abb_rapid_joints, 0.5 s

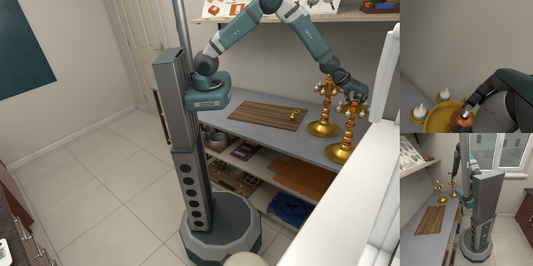R joints 0 46 99 -5 28, 699 25 302, 12 28 -95, 92 -38 0, 14, tips 15 27 124, 15 68 125, 6 44 63. Torso joints 810. Base. Camera 244 -1036 865, -21 82 -53, 98 15 -15
MoveAbsJ [0.4,45.6,99.2,-5.5,28.2], vmax, fine, tool0;
g_MoveTo 14.1;
Set_thumb [15.2,26.9,123.9];
Set_index [15.0,67.7,125.3];
Set_middle [6.5,44.4,63.2];
Set_torso [809.8];
Set_base [0.0,0.0,0.0];

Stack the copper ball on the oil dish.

MoveAbsJ [0.4,45.8,99.1,-5.6,28.2], vmax, fine, tool0;
g_MoveTo 0.0;
Set_thumb [15.2,31.4,123.0];
Set_index [15.5,62.1,124.3];
Set_base [0.1,0.0,0.0];
